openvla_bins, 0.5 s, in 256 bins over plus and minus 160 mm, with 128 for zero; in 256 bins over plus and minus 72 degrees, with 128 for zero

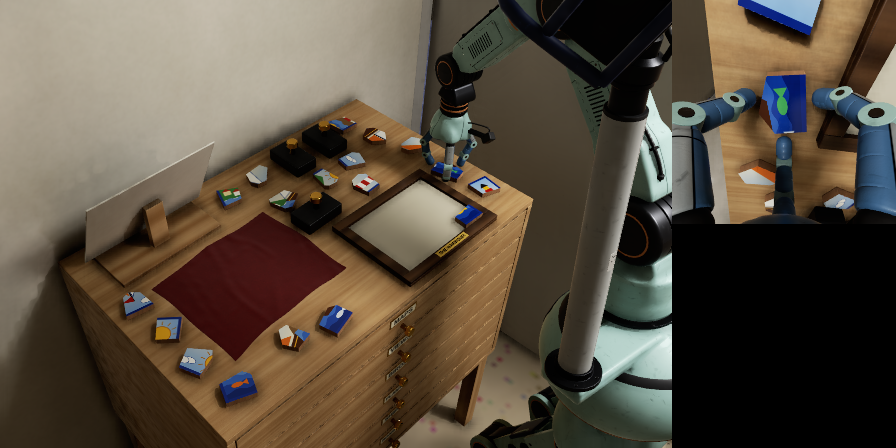R 250 -133 1610, 0 73 68, -91 27 -30, 60, tips 0 -38 146, 33 19 146, -33 19 147. Base. Camera 1027, 0 -73 -69

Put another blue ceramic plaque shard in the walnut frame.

128 130 129 128 128 128 73 128 136 128 119 123 128 137 123 127 128 128 128
